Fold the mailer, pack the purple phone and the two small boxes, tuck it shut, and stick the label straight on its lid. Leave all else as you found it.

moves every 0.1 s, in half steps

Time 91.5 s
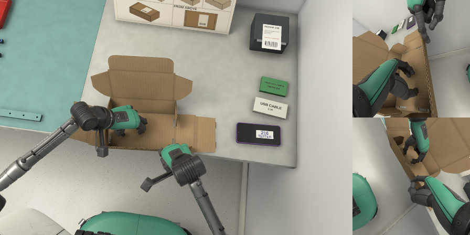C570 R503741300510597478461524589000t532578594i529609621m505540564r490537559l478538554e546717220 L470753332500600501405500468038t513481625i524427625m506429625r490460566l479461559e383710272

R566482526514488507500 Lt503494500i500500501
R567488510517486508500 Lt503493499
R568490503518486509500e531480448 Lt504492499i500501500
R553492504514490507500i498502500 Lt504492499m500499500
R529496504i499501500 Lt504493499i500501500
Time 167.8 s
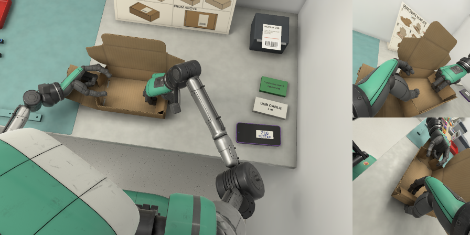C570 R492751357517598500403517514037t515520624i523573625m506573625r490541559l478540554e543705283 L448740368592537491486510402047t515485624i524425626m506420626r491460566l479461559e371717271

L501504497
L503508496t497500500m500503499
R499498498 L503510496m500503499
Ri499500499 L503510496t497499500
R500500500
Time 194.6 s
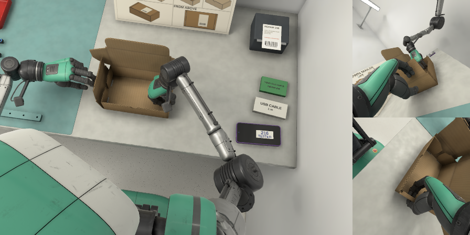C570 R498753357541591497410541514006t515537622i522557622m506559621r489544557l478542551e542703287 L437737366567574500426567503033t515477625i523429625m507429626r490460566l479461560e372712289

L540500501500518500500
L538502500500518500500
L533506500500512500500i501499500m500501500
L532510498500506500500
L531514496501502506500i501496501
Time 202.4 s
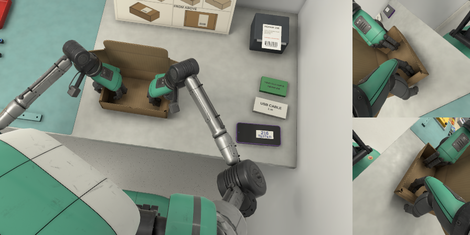C570 R496751357527596498405527515043t515522625i525580626m507580627r490540563l479539558e544704284 L448751366476597507404475516042t515478624i524421626m506421626r490459565l479462557e381703309

R502502499499500503500i501504500m500496499r500500503l500500502 Lt500499500i501495501m500500501l501500502
Ri500499500m499493498r500500503l500500501 Li500499500m500508499r500501502
Ri500497500m499493498r500500504 Li500501500m500509499l500499501
Ri499496500m499493498 Li500503500r501501501l500500501
Ri499495500m500492498 Li500505500l500500501
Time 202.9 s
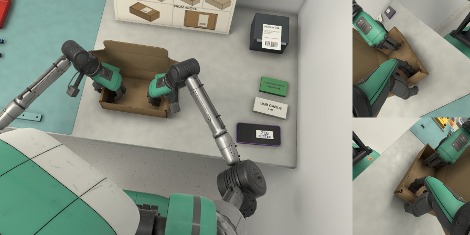C570 R496752357526596498405526515040t515523624i525579626m506577626r490540567l479539559e544704284 L448751366477597507404476516037t515477624i524421626m506428625r490460567l479461559e381703308

R504502498500500500500i499495500m500492498 Li499505500
Ri499495499 Li499506500
Ri500496499m500496499 Li500505500
Ri500496500m500497500 Lr500501500
Rm500498500r500500499 Lr500500499
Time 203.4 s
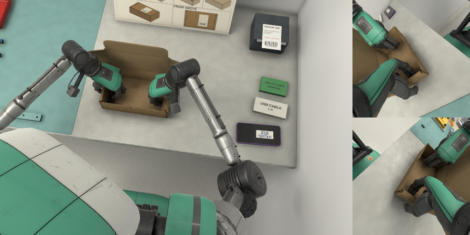C570 R496752357526596498405526514033t515523624i524572625m506570625r490540567l479539559e544704284 L448751366476597507404476516033t515477624i524429626m506429625r491460567l479461559e381703308

hold
Rt500501500i500497500m500499500 Lr499500499
R503498501501500506500t500504500i500494500m500501500
R503492501502500514500i500494499
R504492500502500513500t500504500i500500499 Lr500501500
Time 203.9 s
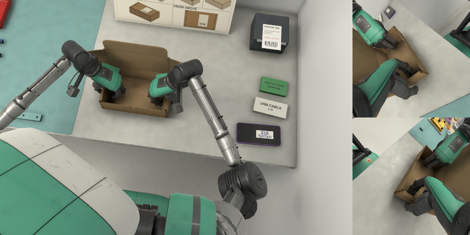C570 R496751357521598499403521514027t515526624i524567625m506571625r490541567l479539559e545704283 L448751366476597507404476516033t515477624i524429626m506429625r490459566l479461559e381703308

R506496499t500504500
R506498499t500504500r500499499
R506498499t500504500i500501500
R506498499t500504500
R506500499t500504499i499497500m500498500
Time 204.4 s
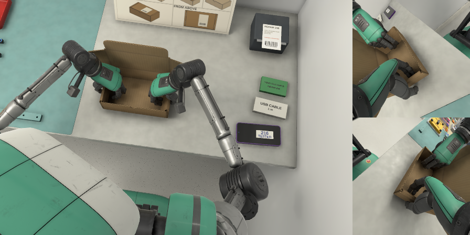C570 R496750357520598499403520514025t515531625i524571625m506571625r490541567l479539559e545704282 L448751366476597507404476516033t515477624i524429626m506429625r490460566l479461559e381703308

R506500499t501518494i498490498m500491498r500500497l500501498
R506500499t503530486i498482495m499484494l501500497 Lr501501500
R506500499t504533484i498483495m499485494r500500497l501501497
Rt504534483i499488496m500490496r500500497l501501498 L496502500
Ri499492498m500495499r500500497l500500498
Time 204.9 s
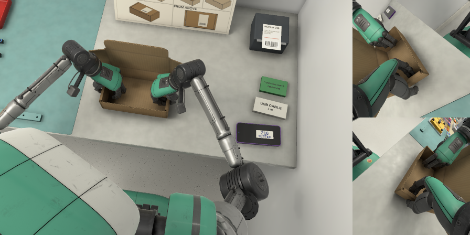C570 R497751357521598499403521513006t516537623i522559623m506559621r489545566l479540556e546704282 L448751366476597507404476516033t515477624i524429626m506429625r490460566l479461559e381703308

Rl500500498
Ri499492497r500499496l500500498
Rm500494498r500499496l500501498 Lr500501500
Ri499491496l500501498
Rr500499496l500501498
Rl500501498
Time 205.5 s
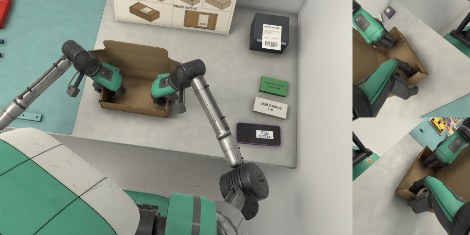C570 R497751357521598499403521513005t515538622i522559623m506559622r489547565l479541552e546704282 L448751366476597507404476516033t515477624i524429626m506429625r490460566l479461559e381703308

R503500501501502502500r500499496 Lr499501500
R501506502500502496500
R498512501499504489500t503530485
R498516501499504483500
R498522501497502479500i499492497
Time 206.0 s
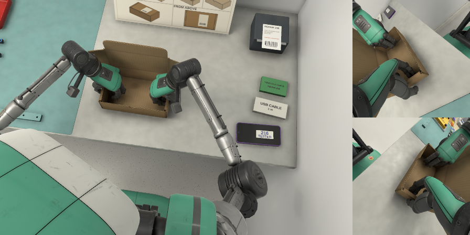C570 R497751357529596499405528514005t516539622i522558623m506559622r489547562l478542551e544703284 L448751366476597507404476516033t515477624i524429626m506429625r489460566l479461559e381703308

R498526501494502478500
R498532501494502478500t504529485i499491497m499492497r500499499 Lr501500499
R500534500495500480500
R500534500496500482500
Rr500499499 Lr500499500
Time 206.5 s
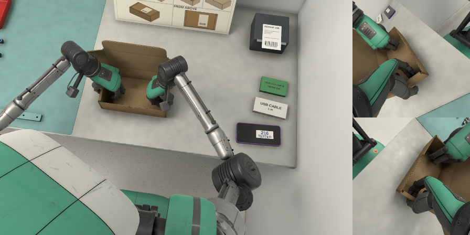C570 R497753357542591496410542513006t516539622i523559623m505560622r489546560l478542551e541702288 L448751365477597507404476515033t515477624i524429626m506429625r490461566l479461559e381703308

R503522496498500492500
hold
Rr500499499
hold
hold
R500516500t502517493i499494498m500495498
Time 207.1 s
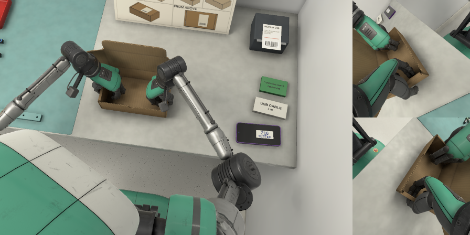C570 R497753357543590497411543514006t516539622i523559623m505560622r489545559l478542551e541703288 L448751365477597507404476515033t515477624i524429626m506429625r490460566l479461559e381703308

R498512501497498493500t500502500i500499500m500499500
R498508501t500499500i500501500m500501500
R498504501i500502501m500502501
R500500500498500496500t500501499i500503500m500503500
R500496500500500500500t500500499i500504501m500504501
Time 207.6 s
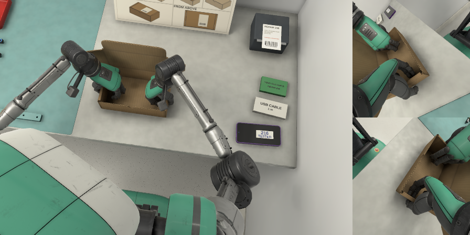C570 R496753358544590496411544512010t516535622i523561623m505561621r489545559l478542551e540702289 L448751366477597507404476515033t515477624i524429626m506429625r490460566l479461559e381703308

R502490499501500511500t499491501i501510502m500510502r500500502l500499502
R502486499503500521500t499487502i501513502m501512503r501497504l501497503
R502484499504500527500t499489502i501513502r501498503l500498505
R502484499504500527500t500495501i501509501m501505502r501497504
R500490500502500519500i500501501m500502502r500498503l500500502
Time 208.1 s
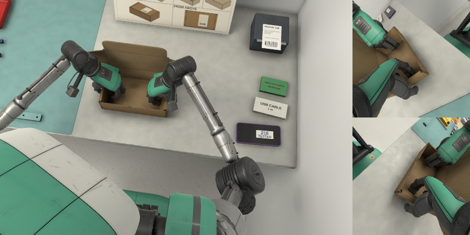C570 R496750358528596498405528513038t515523624i524577625m506575625r490542563l478539556e544703285 L448751366477597507404476515033t515477624i524429626m506429625r490460566l479461559e381703308

R500496500i500495500l501500502
Ri500493500m500499500r500499501
Rl500500502 Lr500500501
Ri499496499m500498499l500500502
Ri499496499m500497499
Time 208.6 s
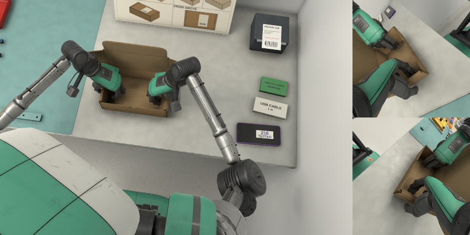C570 R496750358525597499404525513036t515523624i524573626m506575626r490540566l479539559e544704284 L448751366477597507404476515033t515477624i524429626m506429625r490459566l479461559e381703308

Rm500496499 Lr499501500
Ri500497500m500497500
hold
hold
Ri500498500
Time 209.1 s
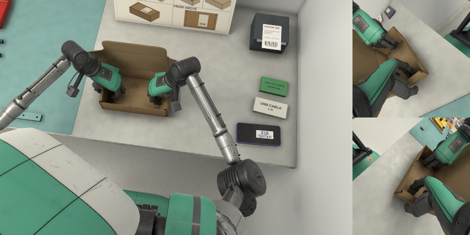C570 R496750358525597499404525513033t515523624i524570625m506571625r490540566l479539559e544704284 L448751366477597507404476515033t515477624i524429626m506429625r489460566l478461559e381703308

R500498500501500506500
R503496501502500514500 Lr501500500
R504494503503500521500
R504492503504500522500
R502492504504500527500
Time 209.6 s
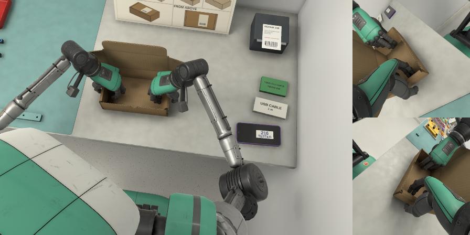C570 R496749358513599500402513514033t515523624i524570626m506571625r490540566l479539559e546704282 L448751366477597507404476515033t515477624i524429626m506429625r490460566l479461559e381703308

R501496502504500531500i500499499
R502500499506500535500
R504504498505500533500i500500499
R502506499503500525500i500501500
R502510499
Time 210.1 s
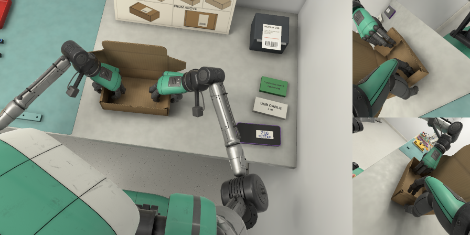C570 R495748359488599504402488514033t515522624i524570625m506571625r490540566l479539559e546707276 L448751366477597507404476515033t515477624i524429626m506429625r490460566l479461559e381703308

R502514499i500500501r500500501
R502518499498500501500i500501501
R502518499t500506499i500499500m500497499r500499500l500500499 Lr499500499
Rt501511498i499496499m500495499r500500498l501500497
Rt501510498i499497499m500496499r500501498
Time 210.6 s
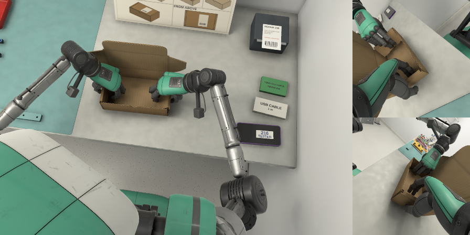C570 R494749359485599506402484513033t515522624i524570625m506570625r490542563l479539558e546708276 L448751366477597507404476515033t515477624i524429626m506429625r490460566l479461559e381703308

Rt500509499m500498500r500501498l501501497
Rt500508499i501500500r500501498 Li499500499
Rt500507499l500500498 Lr501500500
Rt500506499i500501500l500500498
Rt500504500m500501500r500498500l500501498
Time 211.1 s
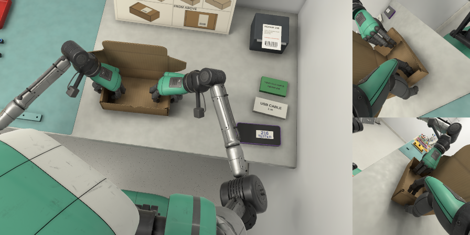C570 R495750359485599505402485513031t515523624i524569625m506569625r490545560l479540555e546708276 L448751366477597507404476516033t515477624i523429625m506429625r490460566l479461559e381703308

R502512499498500501500t500502500i500501500r500497500l500501500
R504512503497498499500r500496501l500500501
R503514507497496495500i500501500r500497502l500500502
R504512509497496488500
R501510506496498482500t500504499i500499500m500499500 Lr500501500
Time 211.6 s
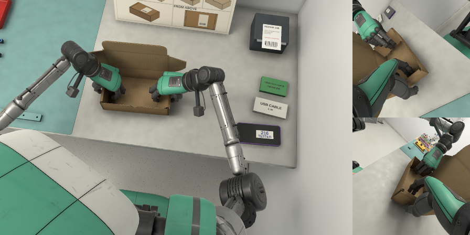C570 R495750359489599505401488511033t515522624i524571625m506570625r490542559l478540555e545707278 L448751365477597507404476515033t515477624i523429625m506429625r490459566l479461559e381703308

R500508504494500478500t500505499m500498500r500499502
R496508502493500477500r500499501l500500499
R496506500493500472500i500499500m500498500 Lr499501500
R494506501494500468500t500502500
R496504500495500476500t500501500r500500502l501500501
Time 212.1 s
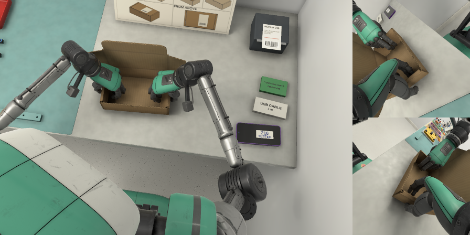C570 R495751360511599501401510510028t515526624i524569625m506568625r490541559l478540554e544704283 L448751366477597507404476515033t515477624i523429625m506429625r490460566l479461559e381703308

Rr500500502
Rt499500500r500500502l501500502
Rr500499502 Lr500499500
Rt500499500r500499502l500499502
R499500503501500497500t501508499i500496500m500496499 Lr501499500
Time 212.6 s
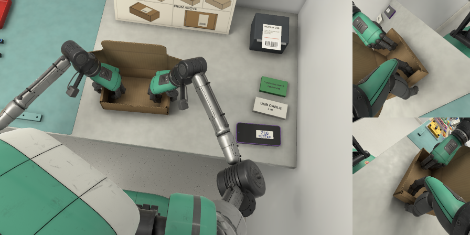C570 R495751360515599500402515510028t515525624i524569625m506568625r490541563l479540557e544704284 L448751366477597507404476515033t515477624i523429625m506429625r490460566l479461559e381703308

R501500506500498496500t502520494i499490498m499490497r500500499l500500499
R503498505t502519495r500501498
R504498503t501518495i499492498m500492498r500500497l501501498
R505496502t500516495i499492498m500495499r500500497l500501498 Li501500501
R507496501t500517494i499492498m500495498
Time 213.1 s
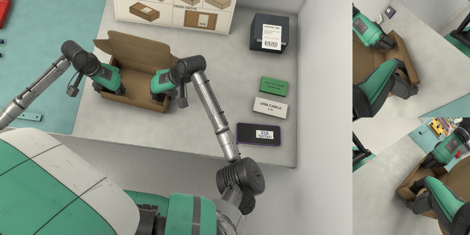C570 R496751361518598500402518509009t517535623i523559623m506557622r490542561l478541555e543703285 L448751366477597507404476515033t515477624i523429625m506429625r491460566l479461559e381703308

R509496500t500519493i499493498m500495498r500500498l500500498
R508496498t500521492i499493498m500495498r500500498
R506496499t500522492i499492498m500495499
R504498500t500522491i499491497m500493498 Li500502500
Rt500523490i499489497m499491497l500501499
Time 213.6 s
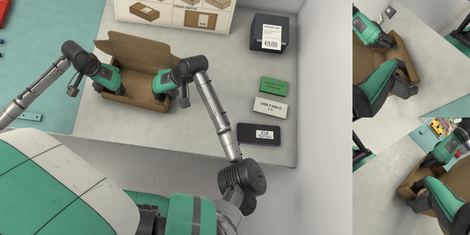C570 R497750361518598501402518509004t517538623i523558624m506556623r490543558l478540553e544703285 L448751366477597506404476515033t515477624i524429626m506429625r490459566l479461559e381703308

Rt500524489i499488496m499490496r500499499 Li500502499r499501500
Rt500526488m499489495
R502500499500500500500t500528487i498487495m500489495
Rt501529487m500488495r500500499
R502500499t500530486i497486495m499487494 Li501499500r500500499
hold
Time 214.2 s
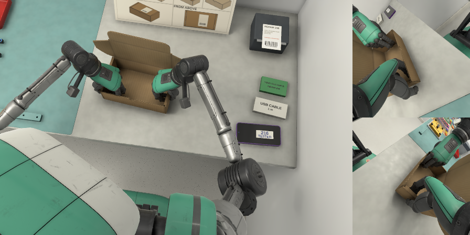C570 R497750361517598501402517509004t517538623i523558625m507556624r490543557l478541552e544703285 L448751366477597507404476515032t515477624i524430625m506429625r490460566l479461559e381703308

Rt500531484i497484493m498485492l500500499
R500506500499500494500
R496510500498500487500
R496514500498500481500 Li500499501
R496518500498500477500
